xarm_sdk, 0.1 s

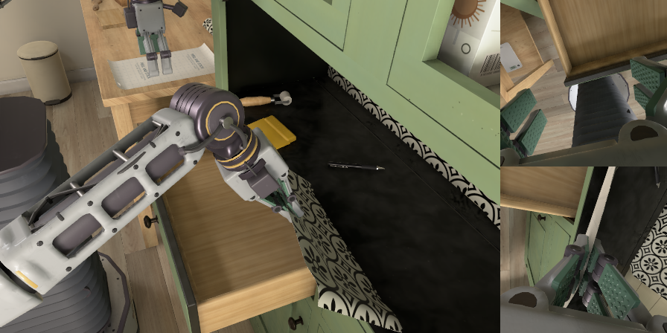R 619 -499 1016, 53 -4 -85, 85 -2 53, 2. L 508 -4 1062, 0 0 -100, 0 -100 0, 112. Camera 387 -914 1490, 28 71 -64, 93 -37 0
right.set_servo_cartesian([619.4, -498.7, 1016.4, 147.8, 1.6, 88.0])
right.set_gripper_position(13)
left.set_servo_cartesian([507.9, -4.2, 1062.3, -179.9, 0.1, 0.0])
left.set_gripper_position(850)

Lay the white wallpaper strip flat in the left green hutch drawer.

right.set_servo_cartesian([603.4, -456.7, 1043.4, 152.4, 1.2, 88.6])
right.set_gripper_position(0)
left.set_servo_cartesian([507.5, -3.9, 1062.5, -179.9, 0.0, 0.0])
